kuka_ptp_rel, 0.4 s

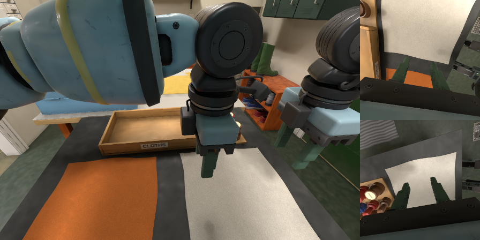R joints 149 55 -89 118 -69 101 -26, 439 -252 940, 0 -1 -100, -100 0 0, 48. L joints 146 2 -87 89 111 -94 -2, 436 -71 940, -1 0 -100, -100 0 1, 46. Torso joints 261. Base. Camera 245 -7 1176, 81 -7 -59, -9 -100 0

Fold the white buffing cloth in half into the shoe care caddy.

R: PTP_REL {A1 -9.08, A2 3.40, A3 -3.36, A4 5.18, A5 -9.00, A6 -8.29, A7 -0.06}
L: PTP_REL {A1 -6.18, A2 -0.04, A3 -6.11, A4 3.87, A5 -6.18, A6 5.92, A7 1.81}
SET_torso({t1 1.1})
